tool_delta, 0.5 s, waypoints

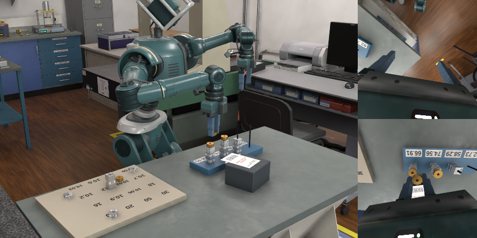R 117 530 1420, -1 100 0, 56 0 83, 25. L 296 469 1877, 0 100 0, 41 0 91, 110. Base. Camera 678, 0 32 95, 100 1 0

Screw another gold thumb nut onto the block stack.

R468632488499499457495 L500500500 B500500500
